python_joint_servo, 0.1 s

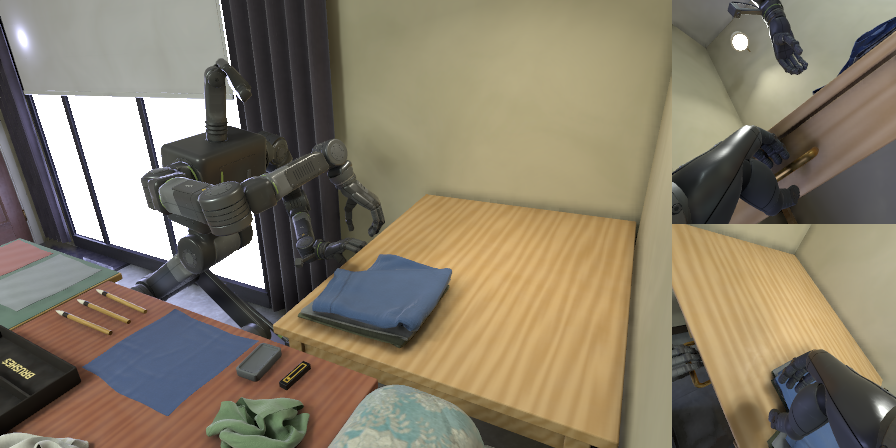R joints 104 19 -81 95 -106 81 -132, 522 24 906, -15 -8 -99, 87 47 -17, 38, tips 15 20 124, 21 73 125, 4 73 125, -13 74 122, -28 76 109. L joints -3 35 -42 115 -92 -51 108, 436 167 702, 88 0 -48, -48 0 -88, 39, tips 15 -20 124, 21 -74 125, 4 -74 125, -13 -74 122, -28 -76 109. Torso joints 172. Base. Camera 1087 -963 1413, -50 77 -40, 85 52 -7
right.servo_j([1.814, 0.326, -1.420, 1.652, -1.851, 1.413, -2.302])
right.gripper.move(0.038)
right.move_thumb(0.015, 0.020, 0.124)
right.move_index(0.021, 0.073, 0.125)
right.move_middle(0.004, 0.073, 0.125)
right.move_ring(-0.013, 0.074, 0.122)
right.move_little(-0.028, 0.076, 0.109)
left.servo_j([-0.046, 0.607, -0.732, 2.011, -1.609, -0.890, 1.882])
left.gripper.move(0.039)
left.move_thumb(0.015, -0.020, 0.124)
left.move_index(0.021, -0.074, 0.125)
left.move_middle(0.004, -0.074, 0.125)
left.move_ring(-0.013, -0.074, 0.122)
left.move_little(-0.028, -0.076, 0.109)
torso.move(0.172)
base.move(0.000, 0.000, 0.000)

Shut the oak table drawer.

right.move_ring(-0.013, 0.073, 0.122)
right.move_little(-0.028, 0.075, 0.109)
left.servo_j([-0.080, 0.623, -0.731, 2.054, -1.614, -0.904, 1.866])
left.gripper.move(0.042)
left.move_thumb(0.015, -0.019, 0.124)
left.move_index(0.021, -0.076, 0.125)
left.move_middle(0.004, -0.076, 0.125)
left.move_ring(-0.013, -0.076, 0.122)
left.move_little(-0.028, -0.078, 0.109)
